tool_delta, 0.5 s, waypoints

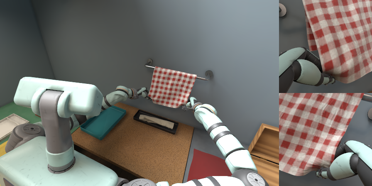R 276 502 655, -32 77 55, 39 -42 82, 0, tips 12 32 106, 17 42 105, 4 40 106. L 89 519 740, 72 70 1, -40 42 -82, 0, tips 12 -33 106, 20 -40 105, 4 -40 106. Base. Camera 1559, 2 55 84, 100 -4 0

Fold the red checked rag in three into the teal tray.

R534465460511493505500t502521492i499487494m500494497 L529532450490498492500t503478491i495511495m500507496 B500500500
